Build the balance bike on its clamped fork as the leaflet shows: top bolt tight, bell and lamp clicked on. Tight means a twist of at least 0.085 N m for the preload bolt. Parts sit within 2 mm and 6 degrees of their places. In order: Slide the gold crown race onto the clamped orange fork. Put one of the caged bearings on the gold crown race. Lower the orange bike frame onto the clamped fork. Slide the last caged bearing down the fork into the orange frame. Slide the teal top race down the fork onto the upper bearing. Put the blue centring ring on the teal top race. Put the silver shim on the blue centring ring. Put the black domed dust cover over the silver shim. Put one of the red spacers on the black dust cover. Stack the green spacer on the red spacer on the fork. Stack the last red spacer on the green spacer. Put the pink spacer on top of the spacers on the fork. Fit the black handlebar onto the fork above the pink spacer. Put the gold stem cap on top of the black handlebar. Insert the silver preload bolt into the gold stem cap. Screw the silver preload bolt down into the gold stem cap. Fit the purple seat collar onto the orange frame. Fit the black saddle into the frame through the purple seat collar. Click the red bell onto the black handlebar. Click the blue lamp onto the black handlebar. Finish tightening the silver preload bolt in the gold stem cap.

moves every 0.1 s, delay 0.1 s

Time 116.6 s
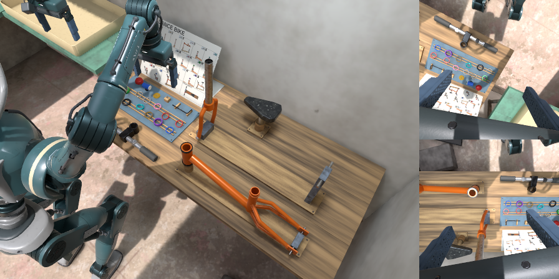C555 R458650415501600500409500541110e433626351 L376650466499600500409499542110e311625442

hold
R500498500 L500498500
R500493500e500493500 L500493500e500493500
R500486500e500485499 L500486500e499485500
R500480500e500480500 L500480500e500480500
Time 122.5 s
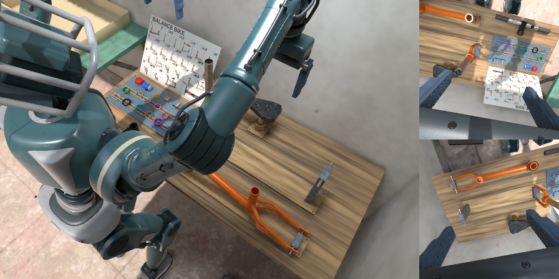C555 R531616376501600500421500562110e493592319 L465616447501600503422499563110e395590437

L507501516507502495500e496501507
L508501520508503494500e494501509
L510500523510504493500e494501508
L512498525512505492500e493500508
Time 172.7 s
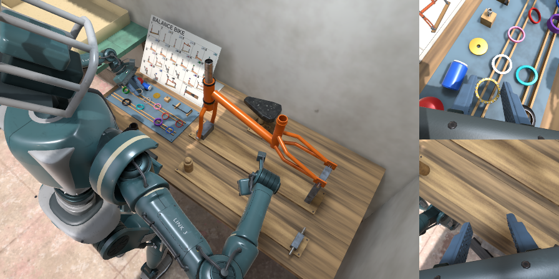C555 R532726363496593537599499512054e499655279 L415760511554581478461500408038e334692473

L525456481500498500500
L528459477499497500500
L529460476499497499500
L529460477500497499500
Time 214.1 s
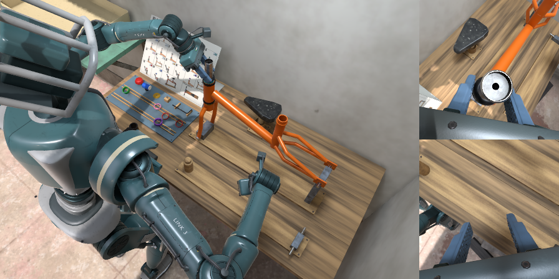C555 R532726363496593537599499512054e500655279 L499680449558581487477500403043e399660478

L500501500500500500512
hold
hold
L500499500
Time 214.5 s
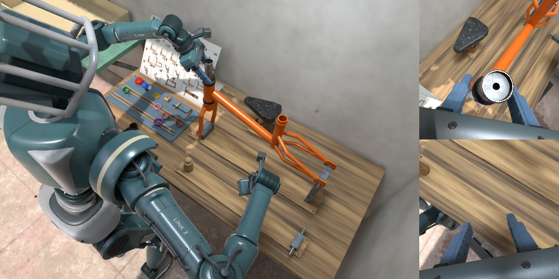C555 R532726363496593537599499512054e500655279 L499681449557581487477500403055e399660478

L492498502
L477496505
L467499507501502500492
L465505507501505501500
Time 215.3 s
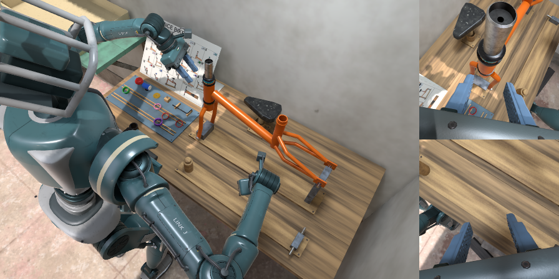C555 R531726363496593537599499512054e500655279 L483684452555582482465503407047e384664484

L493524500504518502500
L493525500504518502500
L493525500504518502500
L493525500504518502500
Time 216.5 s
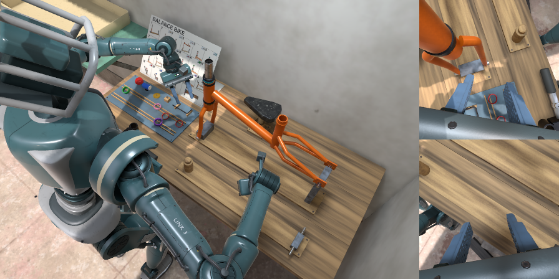C555 R532726363496593537599499512054e500655279 L473717453525590465407512466047e385675482

L493524501504518501500
L492524501504518501500
L492525502504518502500
L493524502504518501500
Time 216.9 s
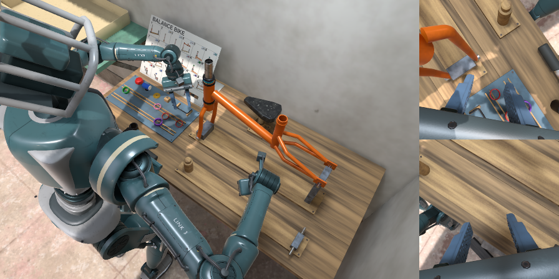C555 R532726363496593537599499512054e500655279 L470727454513593465401512493047e387678480

L493524502504518501500
L492524502505518502500
L493524502505518502500
L493522503504518501500
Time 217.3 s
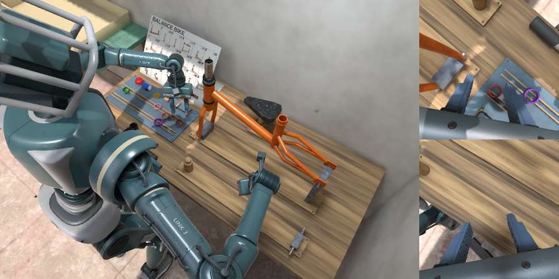C555 R532726363496593537599499512054e500655279 L467738455502595469403509521047e391681478

L494519503504518501500
L495516503504518501500
L495520505504515501500
L493530509502508501500
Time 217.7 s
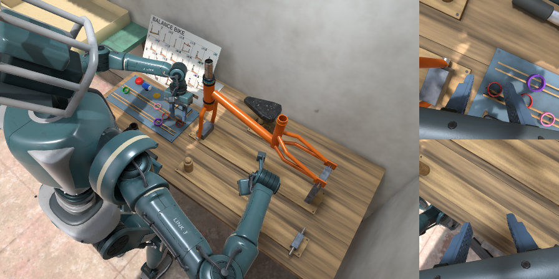C555 R532726363496593537599499512054e500655279 L465747456493597476412505548047e394682476

L492535512501503501500
L494530514
L496520511
L498509505
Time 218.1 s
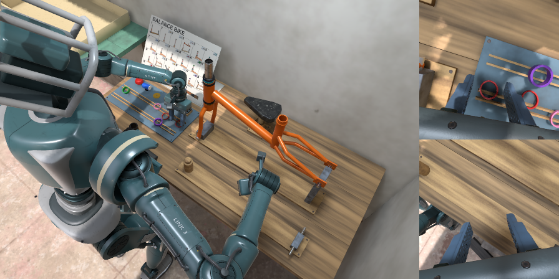C555 R532726363496593537599499512054e500655279 L462760461490597479416503555047e395687473

hold
hold
hold
L502506501
L503512501501501499500
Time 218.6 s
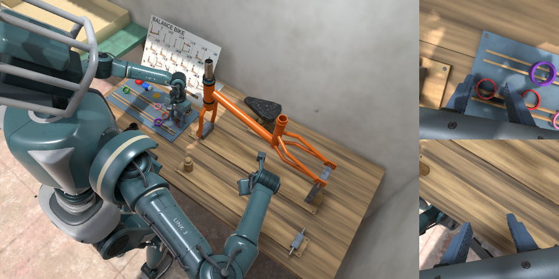C555 R532726363496593537599499512054e500655279 L461763462490597479416503555047e394688473

L502513501
L502510502
L501505502
hold
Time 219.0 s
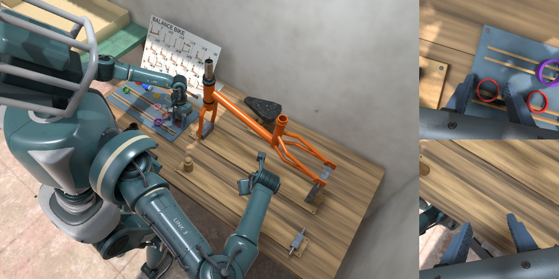C555 R532726363496593537599499512054e500655279 L463768463491598480417504555047e396690470

L500500501
L500500500500500500482
hold
L500500500
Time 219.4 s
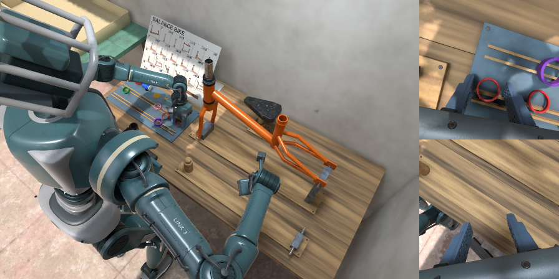C555 R532726363496593537599499512054e500655279 L463768463491598480417504555042e396690470

hold
hold
L500500500500500500493
L500500500500500500504
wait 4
L497485495
L494470490500499500500
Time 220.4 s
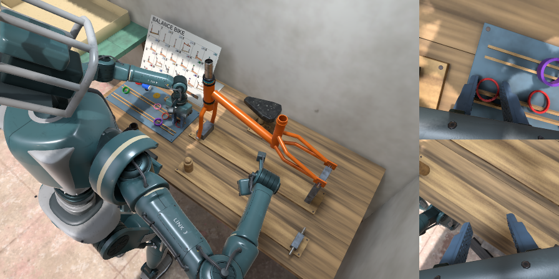C555 R532726363496593537599499512054e500655279 L463768463491598480417504555034e396690470

L496463490499497500500
L499463492498494500500
L503468494497489499500
L505474496496484499500
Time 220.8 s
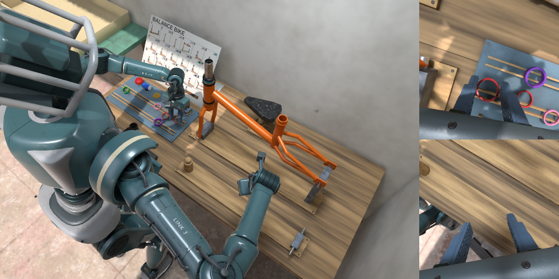C555 R532726363496593537599499512054e500655279 L461753459492597479414504551034e391684476

L507473497495482499500
L508469497495482498500
L509467496496482498500
L509467497496482499500
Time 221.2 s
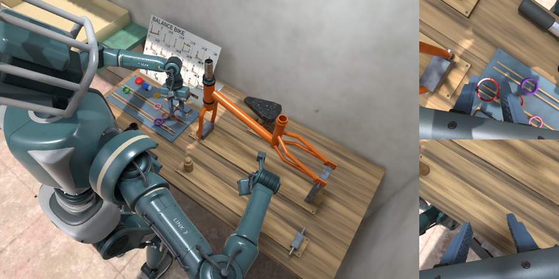C555 R532726363496593537599499512054e500655279 L464740458501596471404509527034e388680479

L509467497495482499500
L508468497496482498500
L508467497496481498500
L509466497495481499500
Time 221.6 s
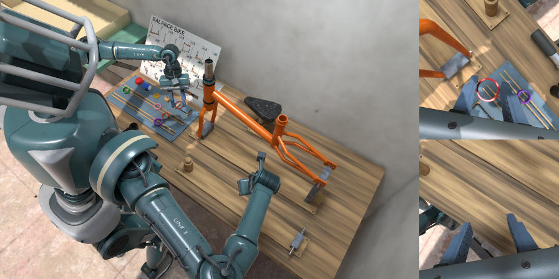C555 R532726363496593537599499512054e500655279 L467726456511594467401512499034e386676481

L509467498495482499500
L509467498496482498500
L509467498496482498500
L509466498496482498500
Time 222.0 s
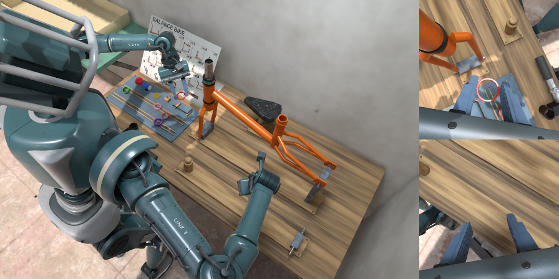C555 R532726363496593537599499512054e500655279 L470713455521591465404512474034e384672483

L509466498495481499500
L509466498495482499500
L509467499496482498500
L509467499496482498500
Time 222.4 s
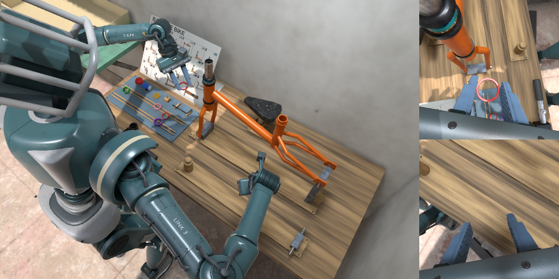C555 R532726363496593537599499512054e500655279 L475696454534588467417511445034e384666484

L508467499495482499500
L509466498495481498500
L509466498496481498500
L508467499496482499500
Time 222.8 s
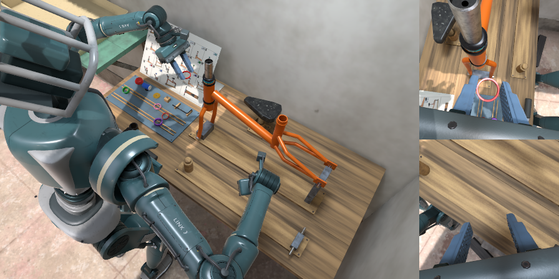C555 R532726363496593537599499512054e500655279 L478681453545585472437508423034e384660485

L508467500496482499500
L508469500496482498500
L508475499496482498500
L510481499496483498500
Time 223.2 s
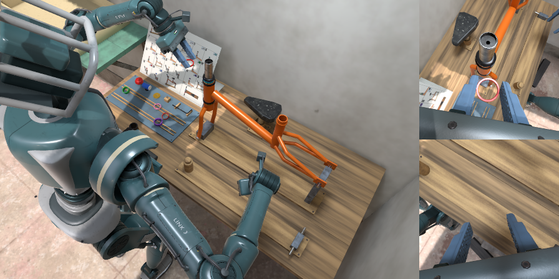C555 R532726363496593537599499512054e500655279 L481668453552583479457505410034e387652484

L522484496497488499500
L535487493
L536496492500499500500
L527504494
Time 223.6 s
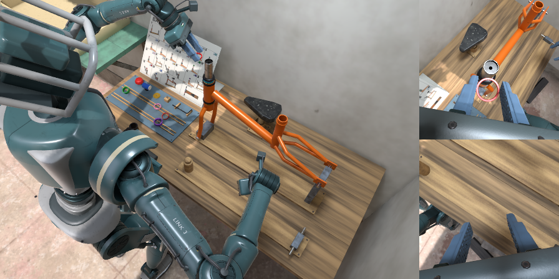C555 R531726363496593537599499512054e500655279 L491659451557581486477500403034e395646480

L513504498
L504502500
hold
hold
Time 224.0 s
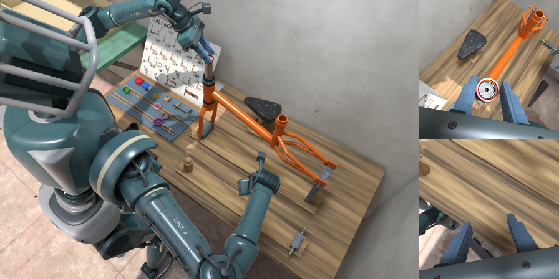C555 R532726363496593537599499512054e500655279 L499660449557581487477500403034e401646477

L500504500
L500509500
L500517500
L500523500
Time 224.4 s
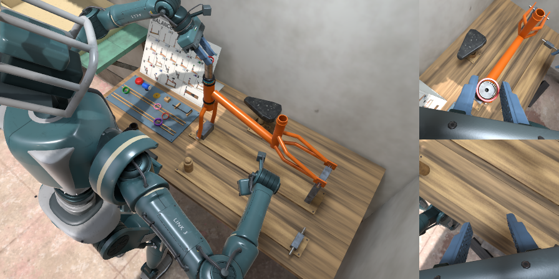C555 R532726363496593537599499512054e500655279 L499662449557581487477500403034e401647477

L500529500
L500532500
L500526500
L500515500
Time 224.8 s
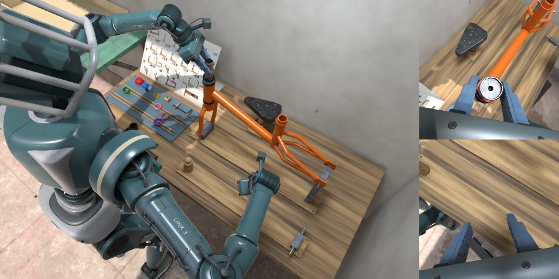C555 R532726363496593537599499512054e500655279 L499674449557581487477500403034e399654479

L499507500
hold
L500500500
hold
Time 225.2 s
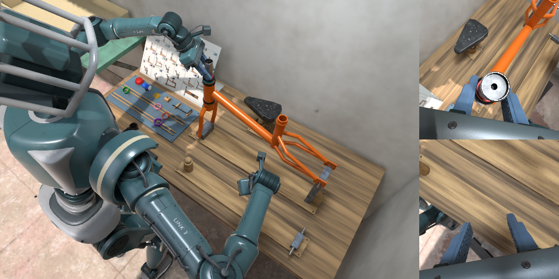C555 R532726363496593537599499512054e500655279 L499678449558581487477500403034e398656479

L500500500500500500511
hold
hold
hold
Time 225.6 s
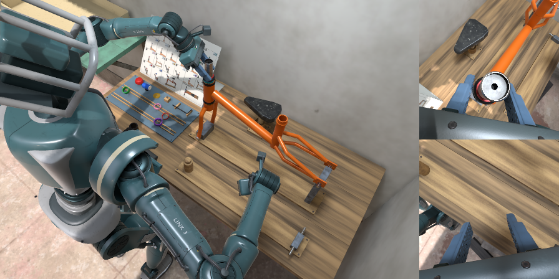C555 R532726363496593537599499512054e500655279 L499678449558581487477500403045e398656479

L497499500
L484497503
L470496507
L461500511501502500500
L459507513501505501500
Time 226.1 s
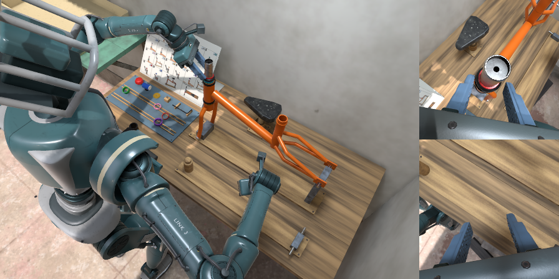C555 R532726363496593537599499512054e500655279 L492677451558581487477500403045e392656482

L460518517503511501500
L462527520505516501500
L462531521505518501500
L461533522505519501500
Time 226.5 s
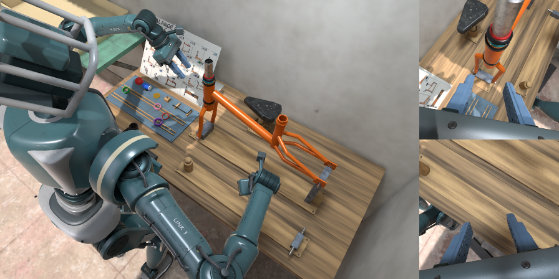C555 R532726363496593537599499512054e500655279 L475684458555582482463505407045e375662487

L461533522506518501500
L461532522506518501500
L461531522506518501500
L460532523506519502500
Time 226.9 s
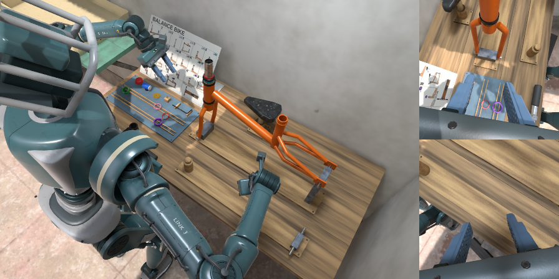C555 R532726363496593537599499512054e499655279 L458699468549584475439512422045e357669487

L461532523505519502500
L460533523505519501500
L460533523506518501500
L460532523506518501500
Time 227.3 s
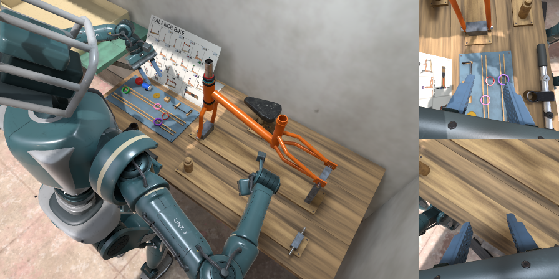C555 R532726363496593537599499512054e499655279 L441713479540587470420517443045e344672485

L460532523506519501500
L461532523506519501500
L460532523506519501500
L460532524505518501500
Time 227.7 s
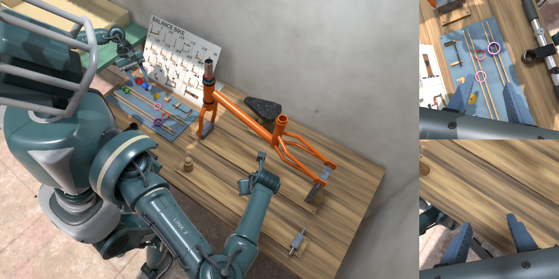C555 R532726363496593537599499512054e499655279 L423727490530590468407521469045e336674482

L460533524505518501500
L461532523506519501500
L465528521506519500500
L470526519505517500500
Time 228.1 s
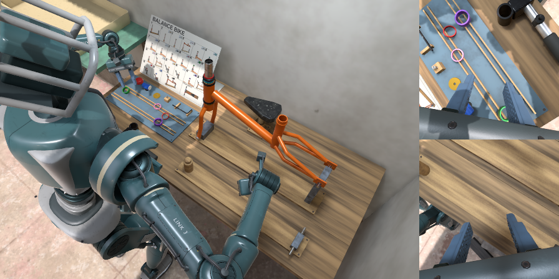C555 R532726363496593537599499512054e500655279 L406742501521593469402521497045e331675479

L475529521504512501500
L479533523503507501500
L486531520
L493525516
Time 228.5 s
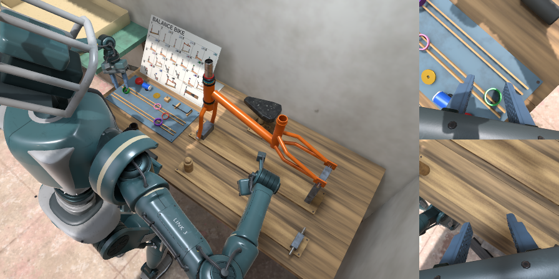C555 R532726363496593537599499512054e499655279 L395755510515595471404521517045e333679479

L498513509
L500504503
hold
hold
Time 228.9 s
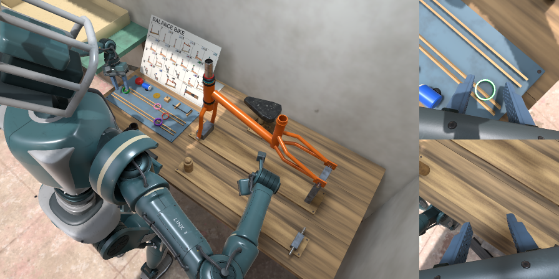C555 R532726363496593537599499512054e500655279 L393762515515595471404520517045e337682479

L503506502500500499500
L506512504501500499500
L506514504
L504511504
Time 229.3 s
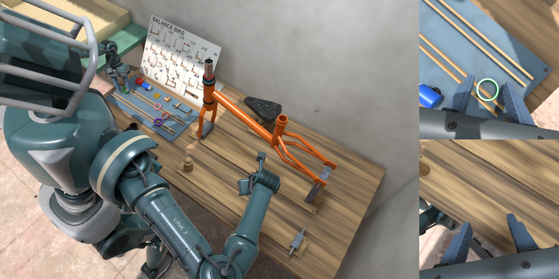C555 R532726363496593537599499512054e500655279 L395765516516595472404521518045e339684479

L501506502
hold
L500500500
hold
L500500501500500500484
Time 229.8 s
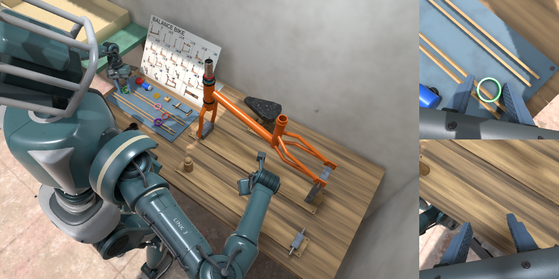C555 R532726363496593537599499512054e500655279 L395767517516595472404521518045e342685479

hold
hold
hold
hold
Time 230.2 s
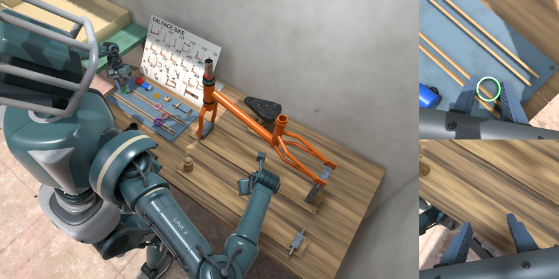C555 R532726363496593537599499512054e500655279 L396767517516595472404521518034e342685479

L500499499500500500493
L500500499500500500504
L500500500
hold
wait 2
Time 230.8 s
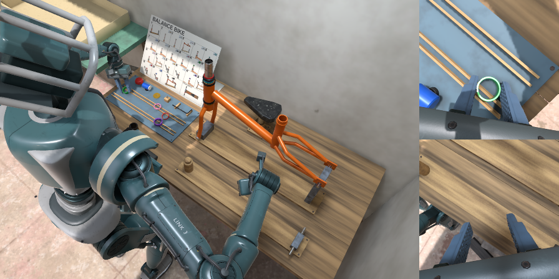C555 R532726363496593537599499512054e500655279 L396767517516595472404521518034e342685479

L497486495
L494471490
L500464486499498499500
L510464482498494499500e482481500
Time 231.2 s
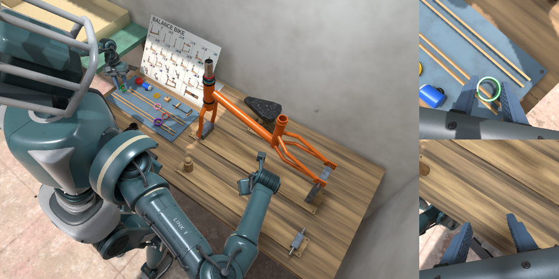C555 R532726363496593537599499512054e500655279 L394759514516595473404521517034e336682479

L521465481496490500500
L528465480495486500500
L532466479495484499500
L534465479495484499500
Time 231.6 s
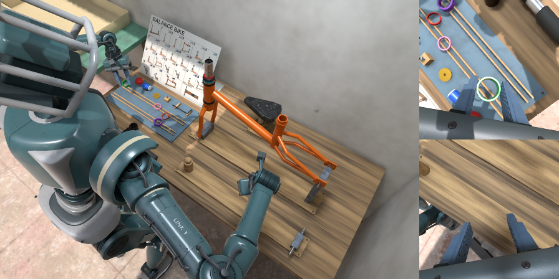C555 R532726363496593537599499512054e499655279 L404743505521593470402522499034e331675480

L535464479495485499500
L535463478495485499500
L535464478494484499500
L534465479494484499500
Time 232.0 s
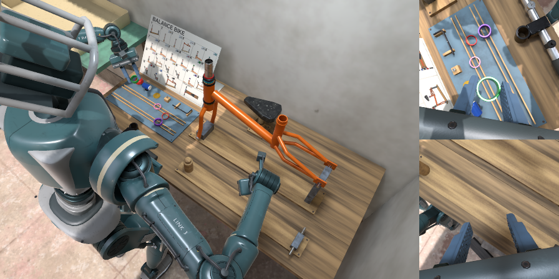C555 R532726363496593537599499512054e499655279 L419727495529591469406522475034e333673481

L534464479495485499500
L535463479495485499500
L535464479495484500500
L535464479495484500500
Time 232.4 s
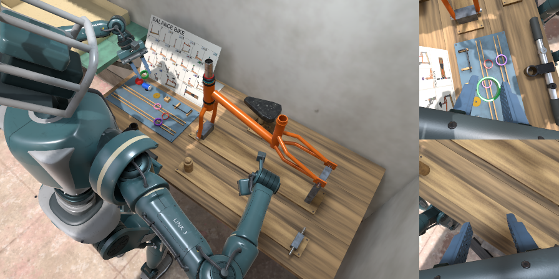C555 R532726363496593537599499512054e499655279 L433711485537588470414520452034e339671483

L535463479495484499500e523488508
L534464479495485499500
L534464479495485499500
L534464480495484499500
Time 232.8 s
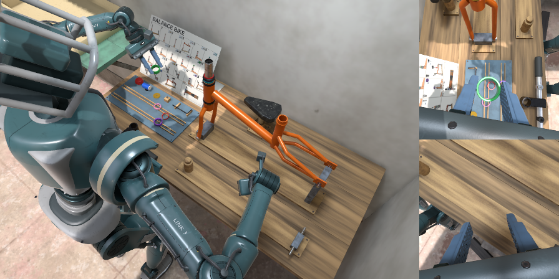C555 R532726363496593537599499512054e499655279 L448695475544586473428515432034e349666487

L534463480495484499500
L535463479495484499500
L535463479495484499500
L534463480495485499500
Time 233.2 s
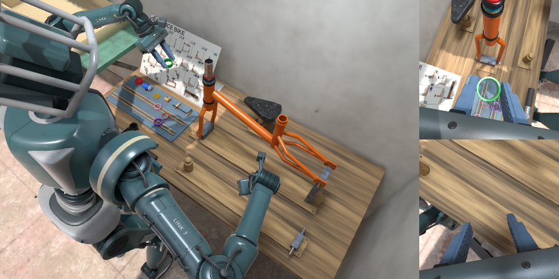C555 R532726363496593537599499512054e499655279 L463679466550583478446510416034e363660488

L533464480495485499500
L533465480495484499500
L530470483495485499500
L529477486495486499500
